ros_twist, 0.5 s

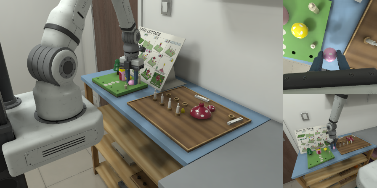R 474 198 883, 0 -1 -100, 38 -93 1, 34. Base. Camera -125 -709 1342, 53 73 -44, 81 -58 1

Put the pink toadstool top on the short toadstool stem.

twist: {linear: {x: -0.008, y: 0.082, z: -0.013}, angular: {x: 0.01, y: 0.00, z: 0.12}}
gripper: {position: 0.000}
cmd_vel: {linear: {x: 0.000, y: 0.000}, angular: {z: 0.000}}
